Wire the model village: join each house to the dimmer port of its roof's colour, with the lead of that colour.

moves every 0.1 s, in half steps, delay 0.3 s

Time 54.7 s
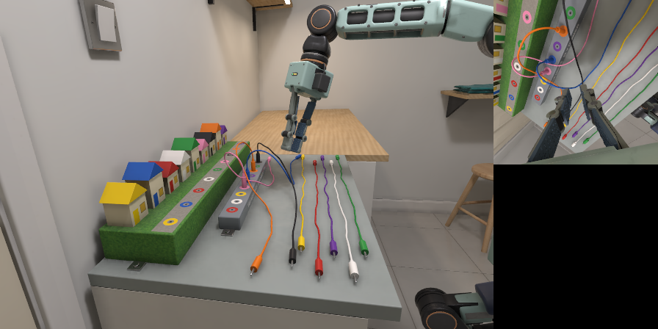C518 R523547415475593475583534544020e618495397

R493516408460532474500
R493526420460532474500
R494536434462530473500
R494550454466526476500
R497558474472522481500
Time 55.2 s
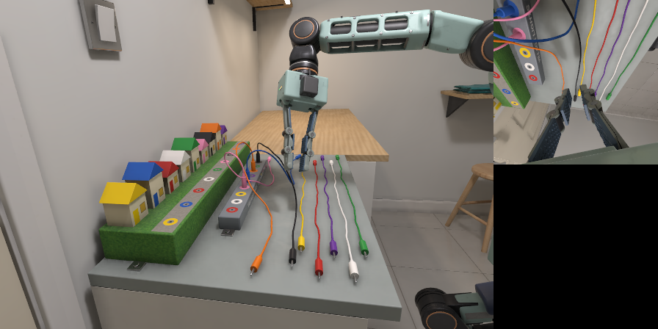C518 R521550388487584447598519505020e612498397

R499552486481514490500
R498538492493508495500
R499518496
R500506500500500500500
hold
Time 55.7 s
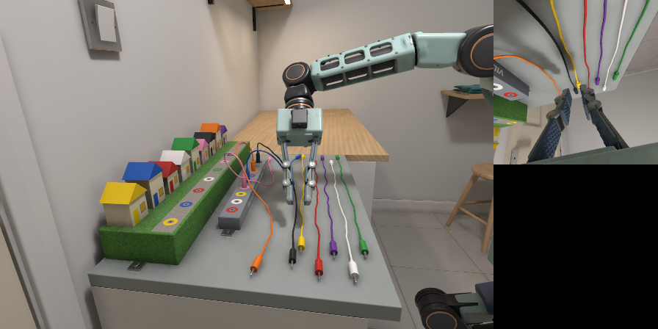C518 R520564379488570430598500482020e610500398

hold
R499504474500500500497
R495512446
R492518434
R494524440e498498472
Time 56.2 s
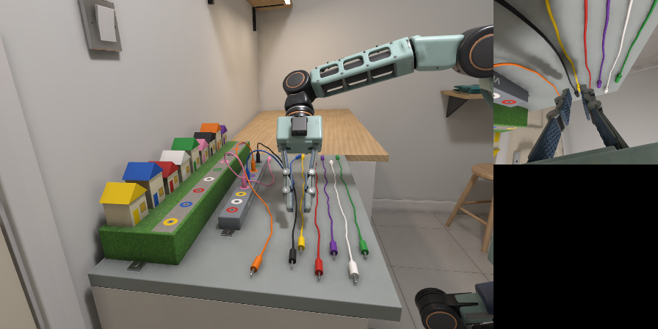C518 R519565377488570430598500482018e610500398

R496528460
R498528482
R500518498500500500500
hold
hold
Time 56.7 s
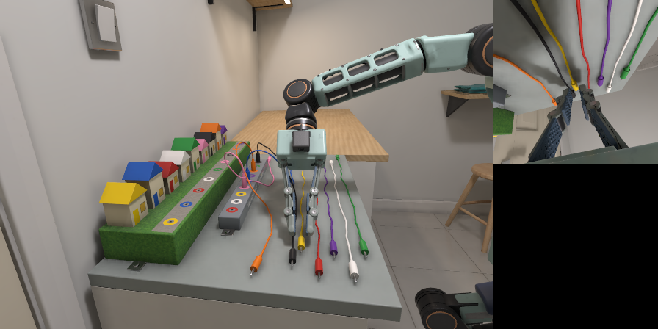C518 R518571364488570430598500482017e609500392

hold
R500504500500500500482
hold
hold
R502502500
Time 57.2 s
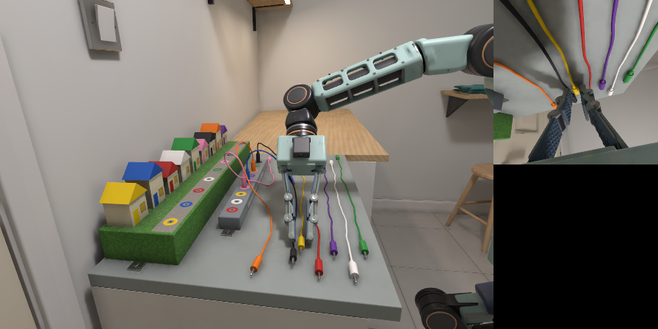C518 R518572364487570430598500482016e609500393

R502498500502498500500
R499480504511500506500
R496456509523502512500
R493432514537502519500
R488424523546500525500
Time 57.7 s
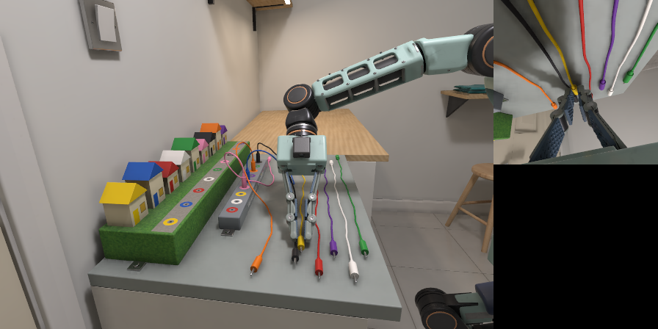C518 R518571364486572432598502483010e610499392

R487434533547496529500
R482456543545492531500
R479470547545488531500
R480476549545486531500
R480478549545486531500
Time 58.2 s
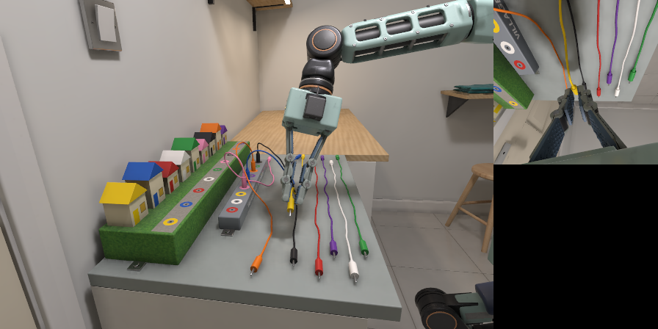C518 R515554372468587463595531492010e624491385

R481478545545484531500
R480480543545480529500
R478484543545476527500
R476486542542472524500
R475486538541468522500
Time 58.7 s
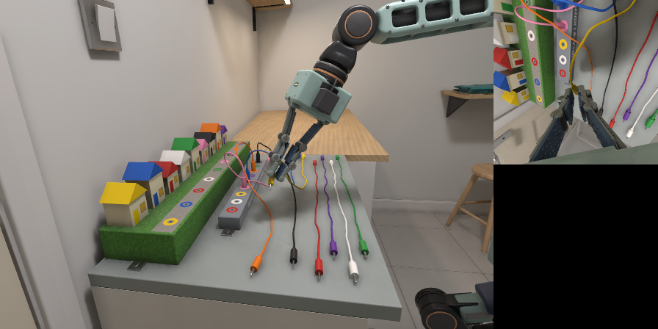C518 R509548385445584494580554525010e635487382

R474490534539466520500
R474492530536464517500
R474494530538462515500
R476496530540460514500
R475496528540460514500
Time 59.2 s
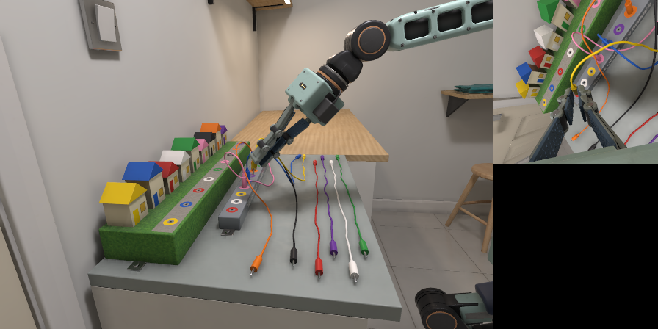C518 R502545395429571504555551566010e638486384

R477502525539464510500
R482520520537472500500
R488536513537482490500
R495546505533492483500
R500550502528498480500
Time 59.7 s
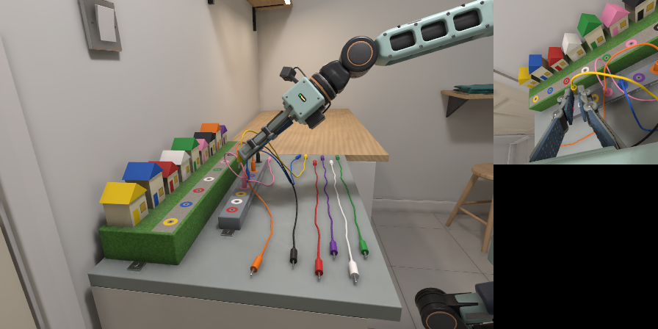C518 R496546402422563502523525594010e635487387

R500544502519500486500
R500536500511500494500
R500520500
hold
hold
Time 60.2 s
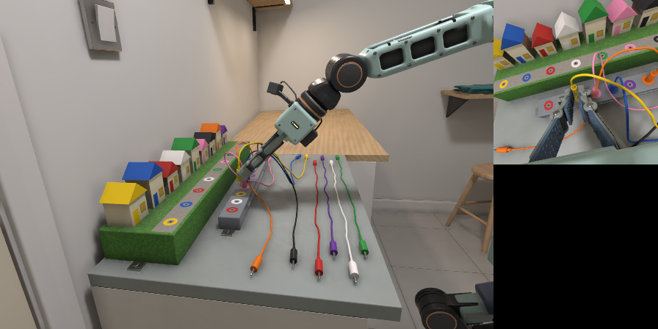C518 R495558403431571514521500598010e629489383

hold
hold
hold
R500506502498500498500
R500512502496500499500
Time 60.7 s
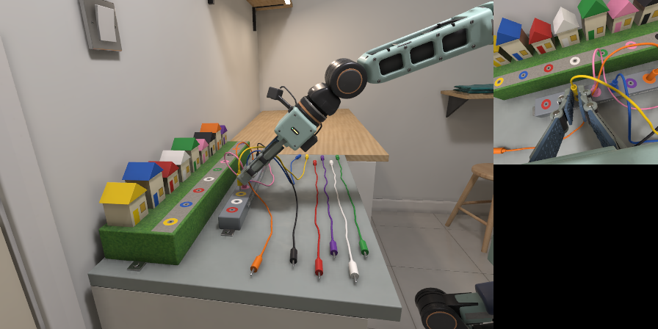C518 R495559403431571514521500598010e629489383

R500516502
R502516500
R500522498
R500530500
R502534500
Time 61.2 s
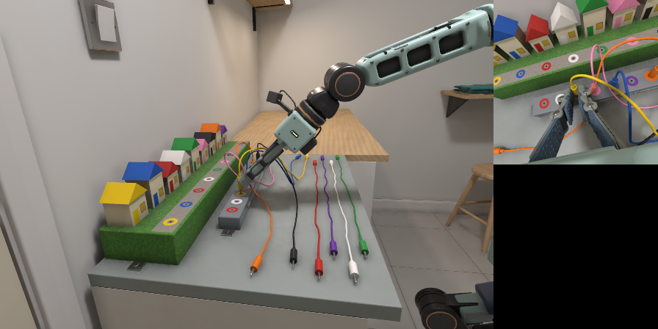C518 R495562403431571513521502598010e628490384

R502536500
R502532500
hold
R502520500
R500510500
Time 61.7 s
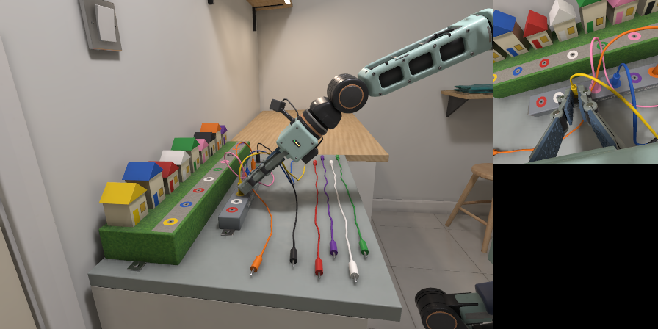C518 R495565403429569513521502598010e628490384

R500504500
R500498500
R500496500
hold
hold
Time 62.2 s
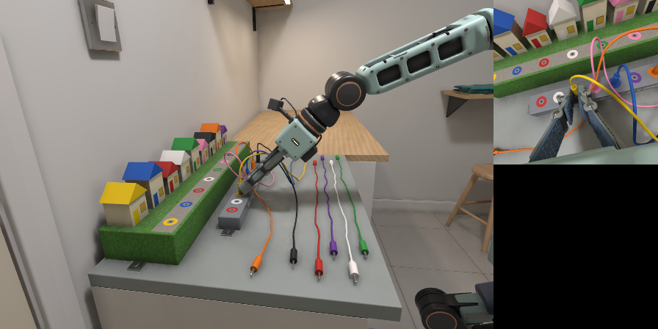C518 R495564403431571513521502598010e627490384

R500496500500500500510
hold
hold
hold
hold
